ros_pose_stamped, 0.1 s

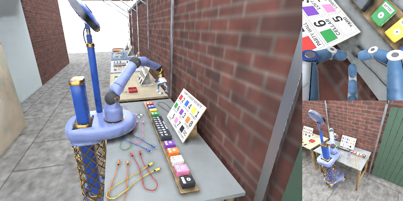R 524 237 1046, 11 -52 -85, -18 83 -53, 25, tips 0 -21 132, 17 10 132, -17 10 132. Base. Camera 112 -1262 1618, 17 91 -38, 98 -19 -2
pose: {position: {x: 0.5236, y: 0.2372, z: 1.0465}, orientation: {x: -0.103, y: 0.956, z: -0.274, w: 0.026}}
gripper: {position: 0.0246}
thumb: {thumb_x: 0.0000, thumb_y: -0.0208, thumb_z: 0.1324}
index: {index_x: 0.0175, index_y: 0.0099, index_z: 0.1321}
middle: {middle_x: -0.0173, middle_y: 0.0100, middle_z: 0.1321}
base: {forward: 0.0000, left: 0.0000, turn_left: 0.000}

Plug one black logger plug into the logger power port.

pose: {position: {x: 0.5418, y: 0.2509, z: 0.9994}, orientation: {x: -0.109, y: 0.951, z: -0.287, w: 0.036}}
gripper: {position: 0.0248}
thumb: {thumb_x: 0.0000, thumb_y: -0.0206, thumb_z: 0.1326}
index: {index_x: 0.0179, index_y: 0.0102, index_z: 0.1323}
middle: {middle_x: -0.0177, middle_y: 0.0102, middle_z: 0.1323}
base: {forward: 0.0001, left: 0.0000, turn_left: 0.000}
